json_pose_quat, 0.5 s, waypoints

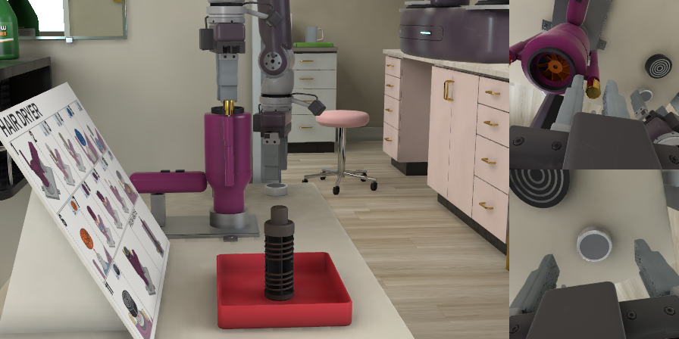R 357 -267 53, 0 0 -100, -26 -97 0, 94. L 462 -67 228, 1 0 -100, 13 -99 0, 26. Base. Camera 499 1253 361, -6 -98 -20, -100 7 0
{"right": {"position": [0.357, -0.267, 0.053], "rotation": [0.002, 0.992, -0.130, 0.002], "gripper": 0.094}, "left": {"position": [0.462, -0.067, 0.228], "rotation": [0.001, -0.998, -0.066, -0.003], "gripper": 0.026}, "base": [0.000, 0.000, 0.000]}

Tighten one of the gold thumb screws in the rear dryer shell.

{"right": {"position": [0.357, -0.266, 0.053]}, "left": {"rotation": [-0.001, -0.817, -0.576, 0.001]}}
